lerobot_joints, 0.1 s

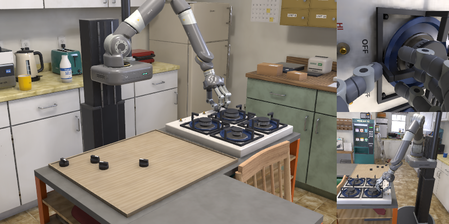R joints -71 41 -21 118 -46 13 96, 456 372 84, 43 0 -90, 90 -1 43, 41, tips 0 -27 176, 30 16 175, 0 38 179, -30 14 175. Torso joints 870. Base. Camera 1625 -1164 645, -68 67 -30, 70 71 0
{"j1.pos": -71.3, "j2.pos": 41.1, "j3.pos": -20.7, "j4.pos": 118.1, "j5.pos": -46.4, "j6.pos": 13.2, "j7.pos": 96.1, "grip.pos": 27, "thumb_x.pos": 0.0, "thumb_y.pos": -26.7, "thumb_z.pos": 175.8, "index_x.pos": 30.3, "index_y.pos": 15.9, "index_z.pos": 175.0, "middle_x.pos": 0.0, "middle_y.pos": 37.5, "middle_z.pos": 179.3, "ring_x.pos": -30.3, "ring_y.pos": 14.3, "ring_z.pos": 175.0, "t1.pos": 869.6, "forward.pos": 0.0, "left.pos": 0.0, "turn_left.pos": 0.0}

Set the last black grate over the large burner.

{"j1.pos": -72.0, "j2.pos": 41.3, "j3.pos": -21.3, "j4.pos": 118.2, "j5.pos": -46.5, "j6.pos": 12.9, "j7.pos": 96.7, "grip.pos": 17, "thumb_x.pos": 0.0, "thumb_y.pos": -14.2, "thumb_z.pos": 172.4, "index_x.pos": 30.3, "index_y.pos": 15.2, "index_z.pos": 175.0, "middle_x.pos": 0.0, "middle_y.pos": 17.0, "middle_z.pos": 173.8, "ring_x.pos": -30.3, "ring_y.pos": 14.5, "ring_z.pos": 175.0, "t1.pos": 869.6, "forward.pos": 0.0, "left.pos": 0.0, "turn_left.pos": 0.0}
